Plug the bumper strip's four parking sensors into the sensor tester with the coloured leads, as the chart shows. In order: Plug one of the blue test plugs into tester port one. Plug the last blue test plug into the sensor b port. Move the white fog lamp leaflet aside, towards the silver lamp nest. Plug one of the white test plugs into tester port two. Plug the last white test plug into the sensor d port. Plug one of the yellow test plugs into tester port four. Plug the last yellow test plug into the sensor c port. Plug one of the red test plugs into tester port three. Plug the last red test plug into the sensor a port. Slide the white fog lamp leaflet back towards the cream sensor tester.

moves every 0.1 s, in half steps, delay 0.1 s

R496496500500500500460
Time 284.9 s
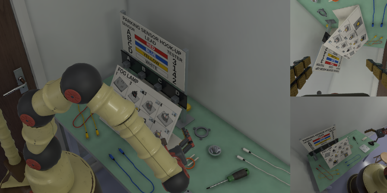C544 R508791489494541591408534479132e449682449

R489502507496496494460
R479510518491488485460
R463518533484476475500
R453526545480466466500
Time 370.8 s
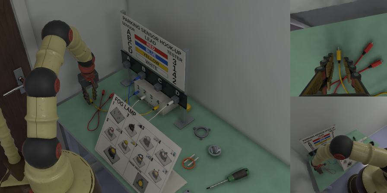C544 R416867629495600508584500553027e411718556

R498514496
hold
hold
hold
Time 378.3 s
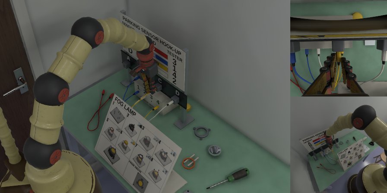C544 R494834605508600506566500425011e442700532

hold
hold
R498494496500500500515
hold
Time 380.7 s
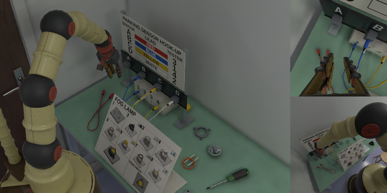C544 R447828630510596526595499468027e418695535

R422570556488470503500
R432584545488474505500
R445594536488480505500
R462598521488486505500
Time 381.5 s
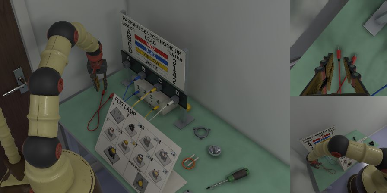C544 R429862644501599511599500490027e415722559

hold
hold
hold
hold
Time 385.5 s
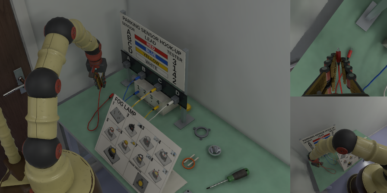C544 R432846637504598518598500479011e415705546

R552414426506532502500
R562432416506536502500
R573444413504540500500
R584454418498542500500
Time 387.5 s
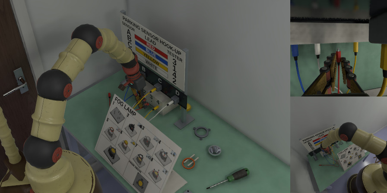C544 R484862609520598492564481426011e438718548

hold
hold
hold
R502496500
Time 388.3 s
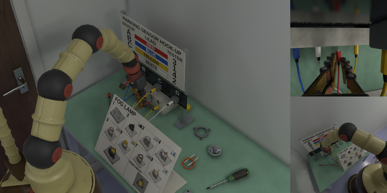C544 R485861610520598492564481426011e438719549

R506494504
R508496505
R508496505
R508496507
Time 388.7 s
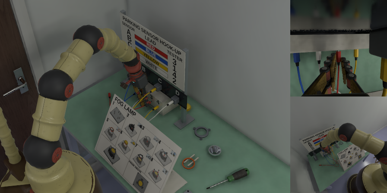C544 R487861611520598492564480426011e439720549

R510496507
R511496509
R513494511
R513494511
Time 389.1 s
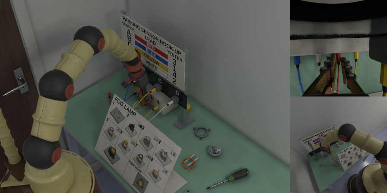C544 R488861612520598491564480426011e440721550

R513494511
R513494511
R515494513
R517492515
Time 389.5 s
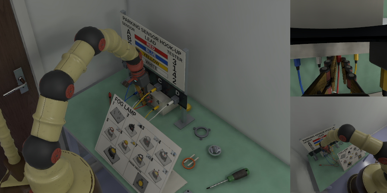C544 R488861613519598490564480426011e441722551

R519492517
R500498500502500498500
R500496500
hold
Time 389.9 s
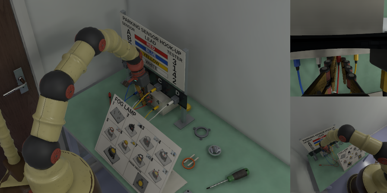C544 R488861613519598490564480426011e441722551

hold
hold
hold
R500494498504498496500
R498494498
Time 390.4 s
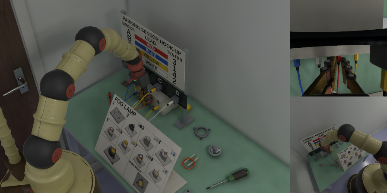C544 R488861613519598490564480426011e440722551

hold
R498492498502500500500
hold
hold
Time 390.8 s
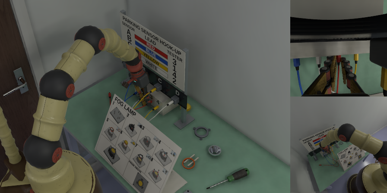C544 R488861613520598492564480426011e440721550

R498496496500500500500
hold
hold
hold
R498496496500500500515
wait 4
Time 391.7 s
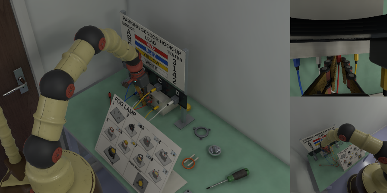C544 R488861613520598491564480426012e440721550

hold
hold
hold
R496486498502500500500
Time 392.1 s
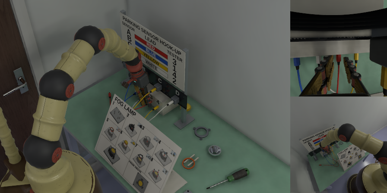C544 R488861612520598491564480426027e440721550

R486462495
R476432496504498500500
R476402504504498498500
R477382512
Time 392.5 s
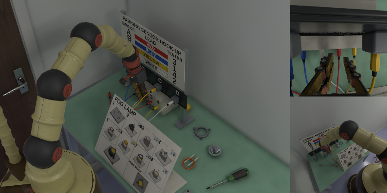C544 R485852612521598494565482426027e437715547

R479374518502498498500
R472378522506492498500
R454388529512478501500
R433412531518464505500
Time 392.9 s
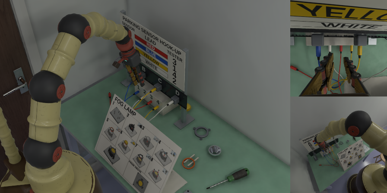C544 R478824618522597501570485430027e428698536

R418454530522452506500
R409496531522444506500
R407528535516438505500
R409548541508436503500
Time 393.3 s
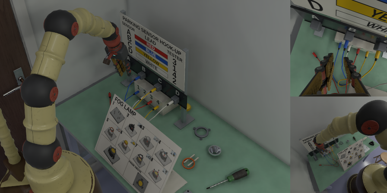C544 R462820624516597520589495456027e423692530

R412570544498438502500
R421586542490442501500
R435602535486452503500
R452612524486464505500
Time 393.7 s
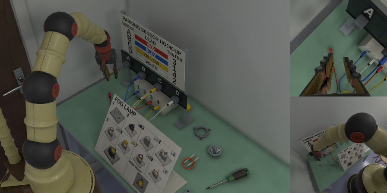C544 R444836634506598521600495497027e419699539

R469614514487476507500
R484602503490486505500
R492576497494494504500
R496548496
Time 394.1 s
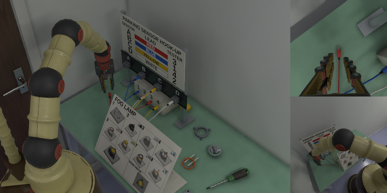C544 R439858637500599512599499513027e420715553

R498520496500500502500
hold
hold
hold
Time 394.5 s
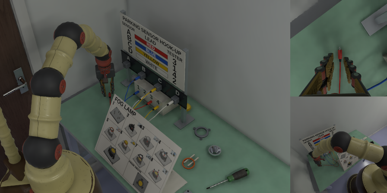C544 R438863637498599511599500513027e421720556

hold
R504510498500502500500
R508522497
R506528496498502498500
R502524498
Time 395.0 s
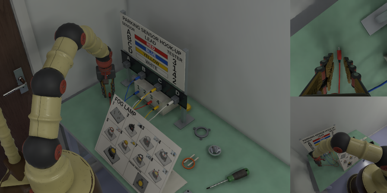C544 R439865637498599511599500512027e422722557

R498518496
R498512496502500500500
R500506496
hold
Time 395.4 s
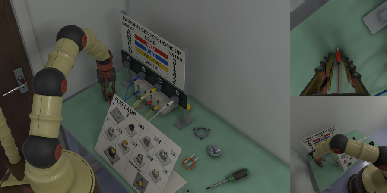C544 R439870637499599510599499512027e422726559

hold
R500502496500500500474
hold
hold
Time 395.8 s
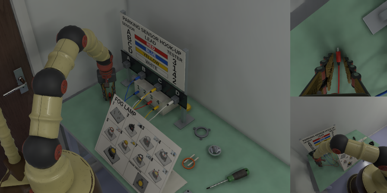C544 R439870637499599510599500512027e422726559

hold
hold
hold
hold
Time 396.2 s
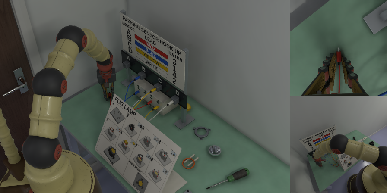C544 R439871637499599510599500512013e422726559

hold
hold
hold
hold
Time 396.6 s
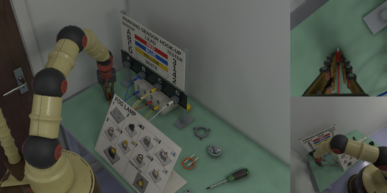C544 R439871637499599510599500512012e422726559

hold
hold
hold
R502476498500512500500
R502450498500526502500
